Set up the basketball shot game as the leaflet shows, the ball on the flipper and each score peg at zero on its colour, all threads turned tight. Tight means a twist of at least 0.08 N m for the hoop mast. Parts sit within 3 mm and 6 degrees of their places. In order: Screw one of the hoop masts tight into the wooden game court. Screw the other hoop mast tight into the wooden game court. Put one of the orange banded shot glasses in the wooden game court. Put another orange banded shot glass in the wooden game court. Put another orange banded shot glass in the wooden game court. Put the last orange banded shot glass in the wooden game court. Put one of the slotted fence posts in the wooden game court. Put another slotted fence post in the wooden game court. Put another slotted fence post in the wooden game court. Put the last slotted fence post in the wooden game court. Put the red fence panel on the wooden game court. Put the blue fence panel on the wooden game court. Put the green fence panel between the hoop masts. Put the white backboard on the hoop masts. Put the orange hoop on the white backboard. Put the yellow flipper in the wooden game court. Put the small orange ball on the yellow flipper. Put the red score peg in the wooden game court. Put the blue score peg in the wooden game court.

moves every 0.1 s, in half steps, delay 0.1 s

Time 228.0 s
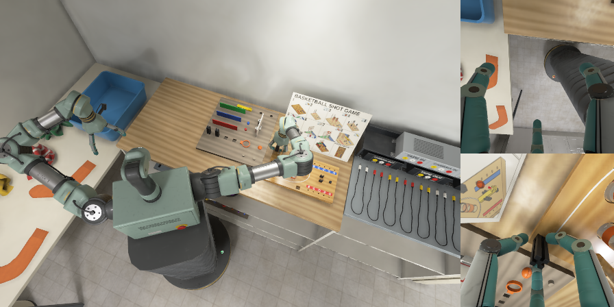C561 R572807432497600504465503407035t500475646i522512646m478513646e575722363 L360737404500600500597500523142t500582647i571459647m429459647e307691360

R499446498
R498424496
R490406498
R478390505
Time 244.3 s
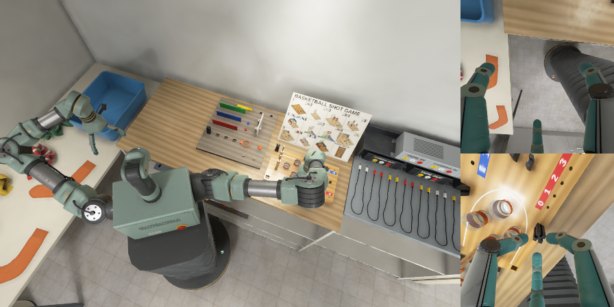C561 R593788374501600501462501408035t500475646i522512646m478512646e567690320 L360737404500600500597500523142t500582647i571459647m429459647e307691360

R387452511e472452490
R364484516498498501500e484470499
R359498519
R358502526
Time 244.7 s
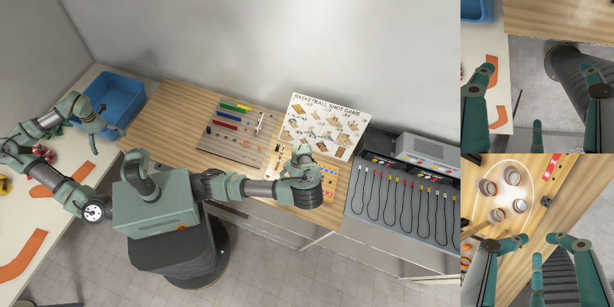C561 R575782375501600500462500407035t500475646i522512646m478512646e563684318 L360737404500600500597500523142t500582647i571459647m429459647e307691360

R364504537
R375504560
R392504583
R406504600
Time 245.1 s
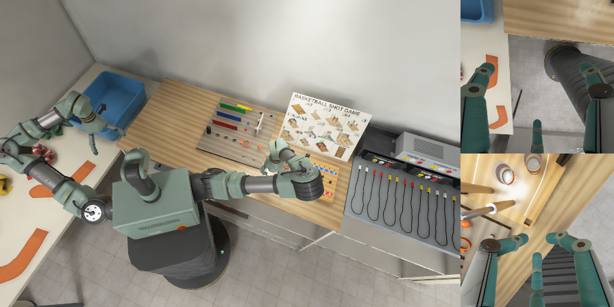C561 R553783383501600499463500407035t500475646i522512646m478512646e564683325 L360737404500600500597500523142t500582647i571459647m429459647e307691360

R412504608e543570622
R410504609
R409504608503498501500
R407504600
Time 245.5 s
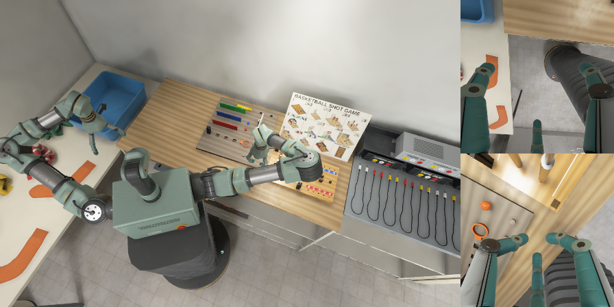C561 R537784401501600499463500407035t500475646i522512646m478512646e571693345 L360737405500600500597500523142t500582647i571459647m429459647e307691360

R410502591
R420502580
R429502568e482712606
R438502559e465692597
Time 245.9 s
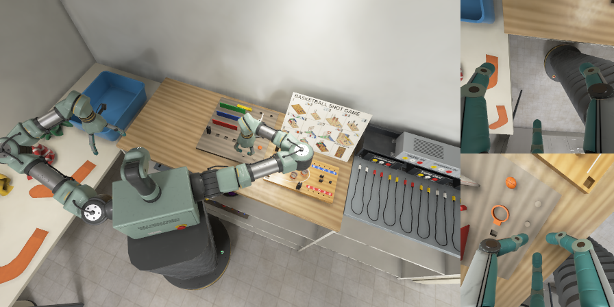C561 R522785417501600500464500407035t500475646i522512646m478512646e573715366 L360737405500600500597500523142t500582647i571459647m429459647e307691360

R435500561
R420500573500498500500
R404502585e417558631
R396502594e412524631
